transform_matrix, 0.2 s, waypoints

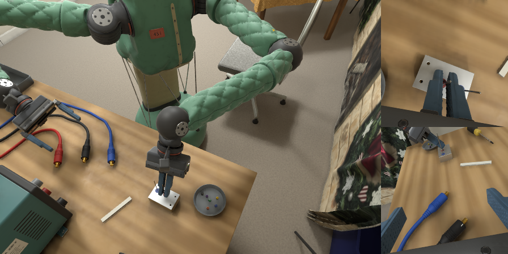R 533 -514 131, 73 54 -42, 57 -82 -8, 110. L 818 -314 51, 38 -40 -83, -73 -69 0, 7. Camera 1109 -354 704, -56 26 -79, 46 89 -4
right matrix: 0.386 0.566 0.729 0.533 0.181 -0.821 0.542 -0.514 0.905 -0.077 -0.419 0.131; gripper: 0.110
left matrix: 0.573 -0.725 0.382 0.818 -0.605 -0.688 -0.401 -0.314 0.554 -0.001 -0.833 0.051; gripper: 0.007

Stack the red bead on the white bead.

right matrix: 0.385 0.566 0.729 0.533 0.182 -0.821 0.541 -0.514 0.905 -0.076 -0.419 0.131
left matrix: 0.569 -0.725 0.388 0.817 -0.603 -0.688 -0.403 -0.313 0.559 -0.004 -0.829 0.051; gripper: 0.014
